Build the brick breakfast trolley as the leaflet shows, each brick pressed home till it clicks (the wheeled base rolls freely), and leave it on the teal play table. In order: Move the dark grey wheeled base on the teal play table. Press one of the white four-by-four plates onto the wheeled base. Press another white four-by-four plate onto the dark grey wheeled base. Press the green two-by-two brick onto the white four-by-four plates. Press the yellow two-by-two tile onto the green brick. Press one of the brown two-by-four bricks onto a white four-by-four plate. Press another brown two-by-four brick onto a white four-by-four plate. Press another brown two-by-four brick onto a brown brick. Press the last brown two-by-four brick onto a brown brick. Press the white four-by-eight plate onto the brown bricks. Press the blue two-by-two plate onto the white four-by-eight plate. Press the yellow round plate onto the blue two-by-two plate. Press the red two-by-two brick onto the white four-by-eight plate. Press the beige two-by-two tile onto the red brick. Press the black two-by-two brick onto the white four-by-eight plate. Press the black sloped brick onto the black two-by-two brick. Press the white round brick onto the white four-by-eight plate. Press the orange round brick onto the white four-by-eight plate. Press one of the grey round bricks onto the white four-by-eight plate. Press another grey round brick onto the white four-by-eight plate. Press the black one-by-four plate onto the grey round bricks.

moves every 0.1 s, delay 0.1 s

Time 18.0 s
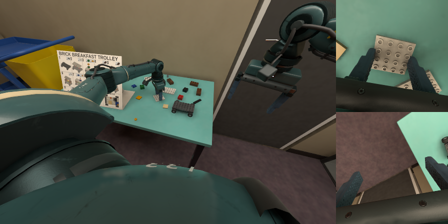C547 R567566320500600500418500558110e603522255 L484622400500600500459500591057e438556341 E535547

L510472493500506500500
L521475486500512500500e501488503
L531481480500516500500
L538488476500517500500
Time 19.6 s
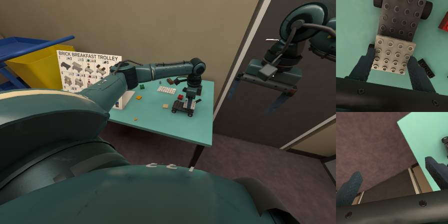C547 R567566320500600500418500558110e603522255 L531611370500600500529500596057e460553344 E535547

L500500500501500500500
hold
hold
L500503500
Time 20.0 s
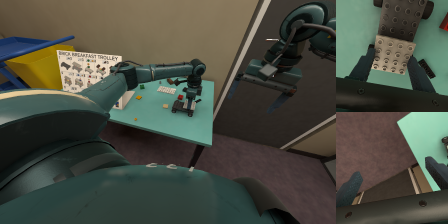C547 R567566320500600500418500558110e603522255 L531611370500600500529500596057e460554344 E535547

L499506500
L499505500500500501500
hold
L500500500
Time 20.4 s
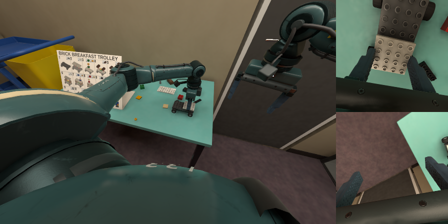C547 R567566320500600500418500558110e603522255 L530613370499600500529500596057e460555344 E535547

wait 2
L500502500
L500504500
L500506500
L500507500
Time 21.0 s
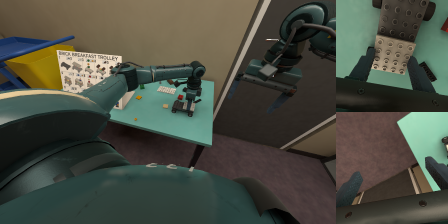C547 R567566320500600500418500558110e603522255 L530614370499600500529500596057e461555344 E535547

L500510500
L499513500
L498516500
L498519501
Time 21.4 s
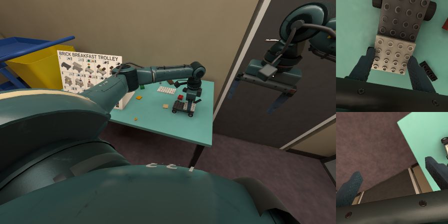C547 R567566321500600501418500558110e603522256 L531614370500600501529499596057e461556344 E535547

L498519501496500502500
L497519501494500503500
L497519501502500500500
L497518501510500498500
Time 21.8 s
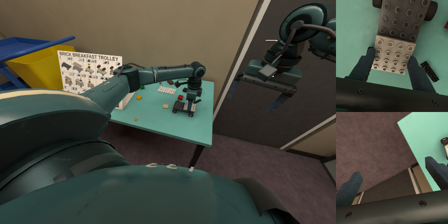C547 R567566321500600501418500558110e603522256 L531614370499600496529504596057e463556344 E535547

L496517501504500500500
L497517501495500503500
L498516501496500503500
L497516501497500502500
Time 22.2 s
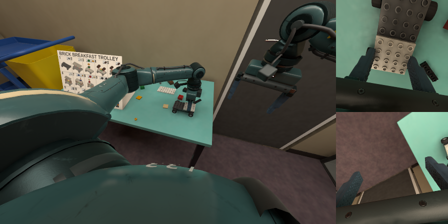C547 R567565321500600501418500558110e603522256 L532615370500600500529500596057e462556344 E535547

hold
hold
hold
L496508501499500501500
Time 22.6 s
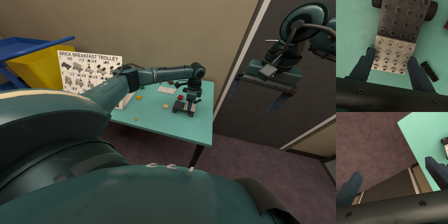C547 R567565321500600501418500558110e603522256 L532615370500600500529500596057e462556344 E535547

L496501501501500501510
L498500501501500500505
hold
hold
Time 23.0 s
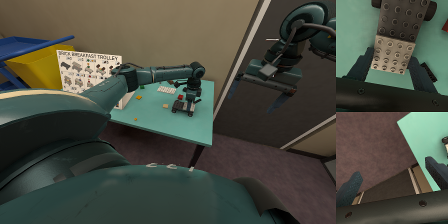C547 R567565320500600500418500558110e603522255 L530615370500600501529499596062e460556343 E535547

hold
hold
R498498490 L500493500
R496495478 L499484500
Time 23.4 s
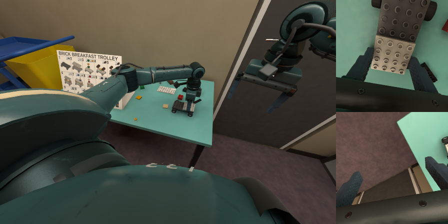C547 R567565319500600500418500558110e604522254 L530614370500600501529500596062e460555343 E535547

R494491466 L495470505500497500500
R492489458 L490461510500494500497e493480504
R491487454 L486455514500493500500e491476504
R490487452 L484453516500493500500
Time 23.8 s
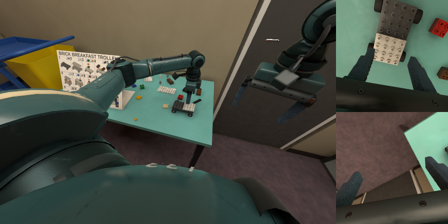C547 R564562305500600501418500558110e609521247 L528601372500600501524499597059e458551344 E535547

R490487452 L483454517500492500500
R490488452 L483456517500492501500
R490487452 L485461514500494501500
R490487452e508489476 L488468512500495500500
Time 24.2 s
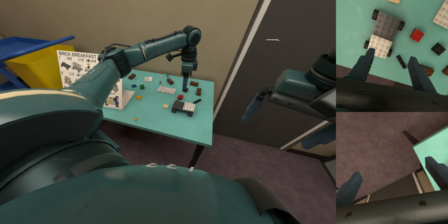C547 R560556282500600501418500558110e616517235 L520580380500600501512499599059e455540345 E535547

R491487453e507488475 L491477509500496500500
R491488455 L493483507500497500500
R492490461 L496491503
R494491469
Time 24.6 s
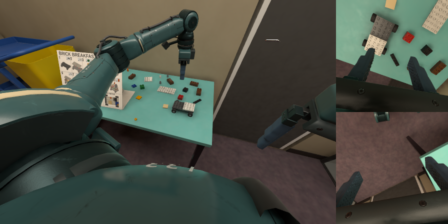C547 R556551264500600501418500558110e619513225 L517572383500600500508500600059e454537345 E535547

R495493476
R496495483
R498498491
hold
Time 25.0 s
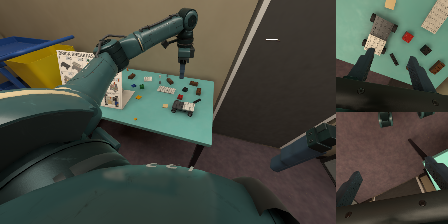C547 R555548256500600501418500558110e619511221 L517572383500600501508499600059e454537345 E535547

hold
hold
hold
B501503500
B503507500
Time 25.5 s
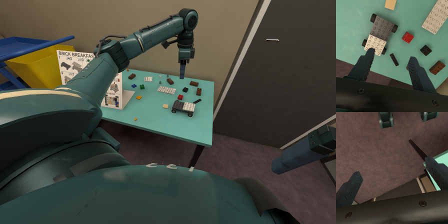C547 R555549256500600500418500558110e619511221 L517572383500600501508499600059e454537345 E535547

B504512501
L500501501 B505515501
B506518501
B507521501
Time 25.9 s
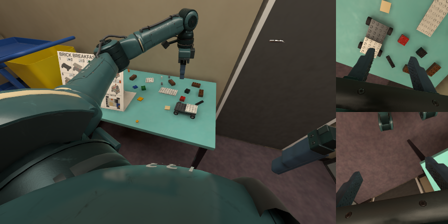C547 R555549256500600500418500558110e619511221 L517572383500600501508499600059e455537346 E535547

B508525501
B509528501
B510530501
B511532501
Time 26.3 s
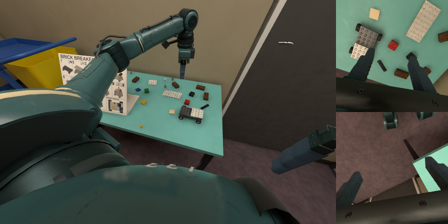C547 R555549256500600500418500558110e619511221 L517572383500600501508499600059e455537345 E535547

B512534502
B513536502
B513538502
B513539501
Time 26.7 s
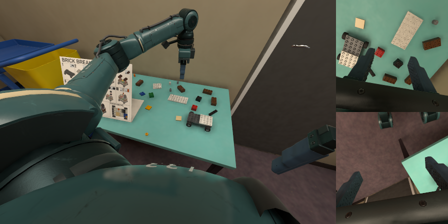C547 R555549256500600500418500558110e619511221 L517572383500600501508499600059e455537345 E535547

B513539502
B514539502
R500500500 B514539502
B513540501
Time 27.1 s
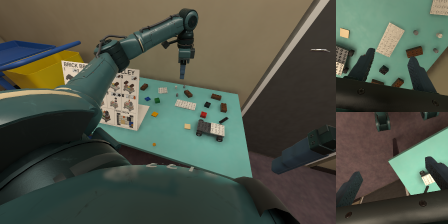C547 R555549256500600500418500558110e619511221 L517572383500600501508499600059e454537345 E535547

B513539502
B513537502
B512535502
B511534501
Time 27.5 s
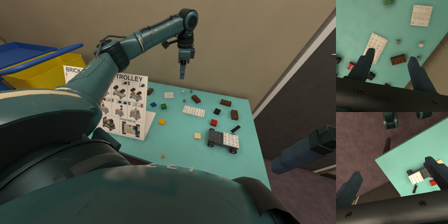C547 R554549256500600500418500558110e620511220 L517572383500600500508500600059e456537344 E535547

B511532501
B510530501
B509526501
B508523501
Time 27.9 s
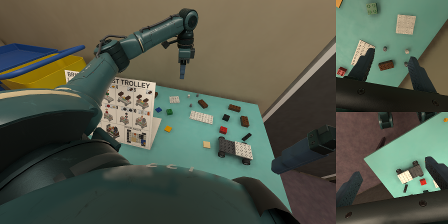C547 R554549256500600500418500558110e619511221 L517572383500600500508500600059e455537345 E535547

B507520501
B506518501
B505514501
B503510501
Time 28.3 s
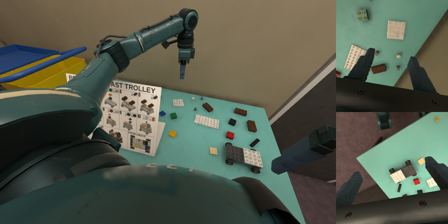C547 R555549256500600500418500558110e619511221 L517572383500600500508500600059e455537345 E535547

B502506500
hold
hold
hold
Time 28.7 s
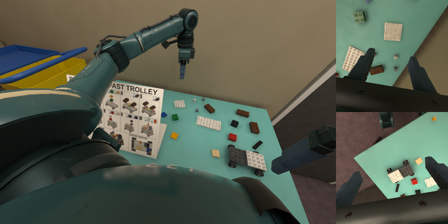C547 R554549256500600500418500558110e619511221 L517572383500600500508500600059e455537345 E535547

hold
hold
E498500
E482499
E452498
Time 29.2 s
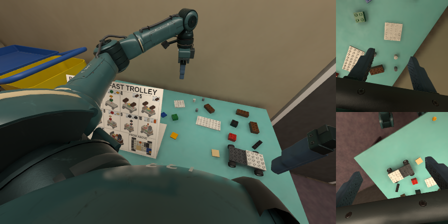C547 R554549257500600500418500557110e619511223 L514572383500600501506499600059e453537345 E534547

E419498
E393497
E384497
E395497
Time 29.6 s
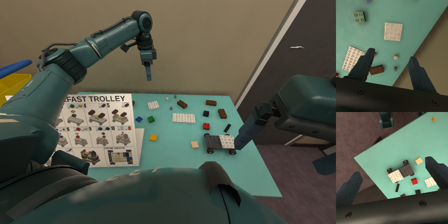C547 R540549275500600500402500521110e613512269 L455573377500600500468499595059e413537318 E512546

E424497
hold
hold
hold
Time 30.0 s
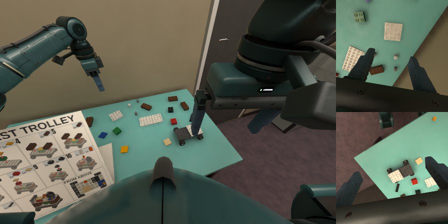C546 R527549284500600500400500495110e599512297 L419573361499600500445499583059e393537293 E497546

hold
hold
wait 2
Le499494499
Le498486498
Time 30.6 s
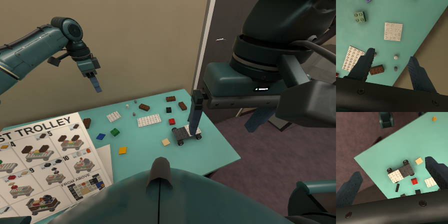C546 R527549284500600500400500495110e599512297 L418573360499600500444500583059e393537292 E497546

Le498482497
Le499480497
Le499481496
Le500479496
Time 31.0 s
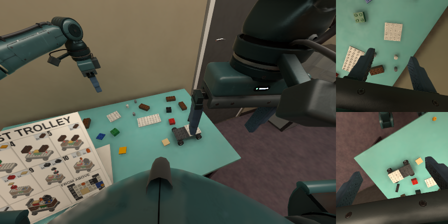C546 R527549284500600500400500495110e599512297 L418573360499600500444499583059e392528291 E497546

Le502478497
L500500500e504478498
Le505479498
Le506480498
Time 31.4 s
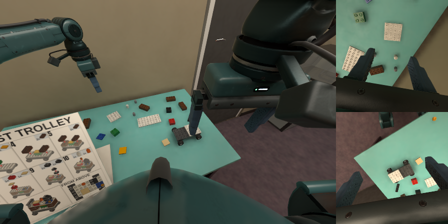C546 R527549284500600500400500495110e599512297 L418573360500600500444500583059e393519290 E497546

Le507480498
Le508480498
Le510479499
Le511480499
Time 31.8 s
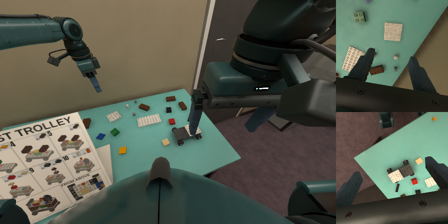C546 R527549284500600500400500495110e599512297 L419573360500600500444499583059e397511289 E497546

L500500500
Le504494500
hold
hold
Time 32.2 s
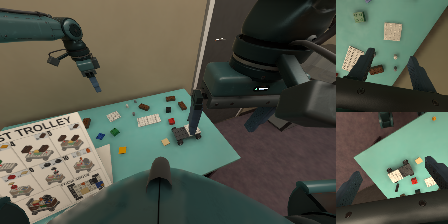C546 R527549284500600500400500495110e599512297 L419573360500600500444499583059e399507289 E497546

hold
L499510500500499500500
L499521500500498500500e494515504
L500533501500497500500e490528506
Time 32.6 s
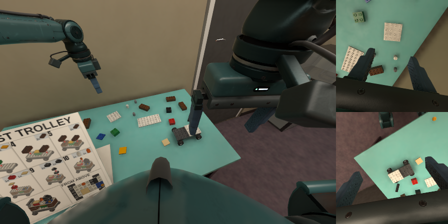C546 R527549284500600500400500495110e599512297 L418577360500600500443500582059e398510289 E497546

L500540502500496500500e490534507
L500545502500495500500
L500546502500495500500
L500544502500495500500
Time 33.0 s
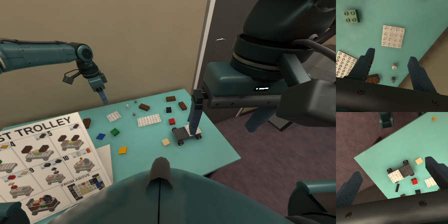C546 R527549284500600500400500495110e599512297 L418595361499600500438500578059e396522292 E497546

L500541502500496500500
L501536501500497500500
L501530501501497500500
L500522501e499517502
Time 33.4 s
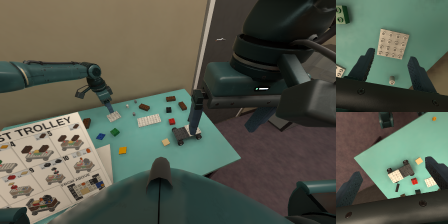C546 R527549284500600500400500495110e599512297 L419611362499600500434500575059e397530295 E497546

L500515500e499512501
L499508500
hold
L500500500
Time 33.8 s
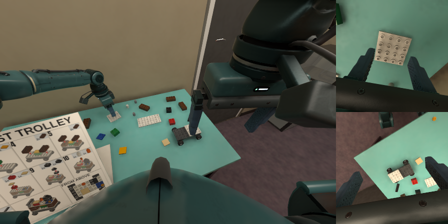C546 R527549284500600500400500495110e599512297 L418615362499600500433499574059e397534295 E497546

hold
hold
L500507500
L501514501
L501516501
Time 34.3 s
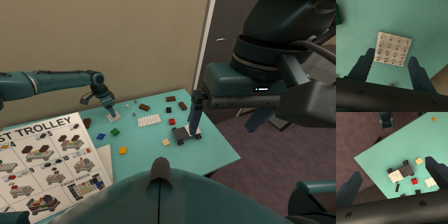C546 R527549284500600500400500495110e599512297 L418618362499600500433499574059e397535296 E497546

L501513500500500499500
L500510500
L500508500
L500505500
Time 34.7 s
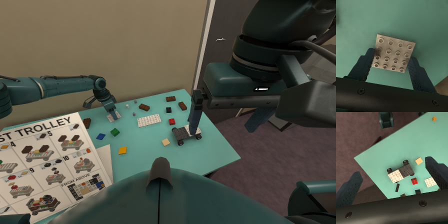C546 R527549284500600500400500495110e599512297 L419623362500600500433500574059e398538296 E497546

L500504500
hold
hold
L500502500500500500460
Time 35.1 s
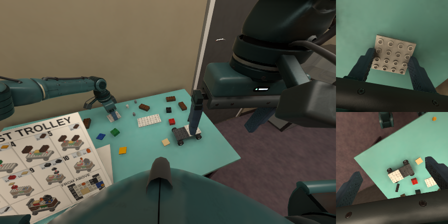C546 R527549284500600500400500495110e599512297 L419623363500600500433500574059e398539297 E497546

L500502500500500500460
L500502499500500500490
L500502499500500500490
L500502500499500500490
hold
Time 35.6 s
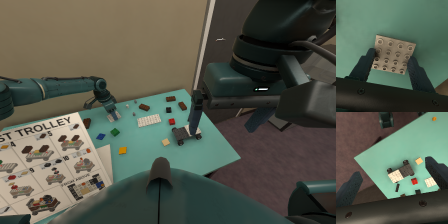C546 R527549284500600500400500495110e599512297 L419623363500600500433500574057e398539297 E497546

hold
L500502499
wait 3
L500490499
L502478498
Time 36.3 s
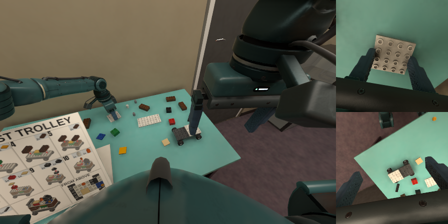C546 R527549284500600500400500495110e599512297 L419622362500600500433500574057e398538296 E497546

L512471496500502500500e497479496
L525474491500504500500
L538482487500505500500
L545489484500505500500
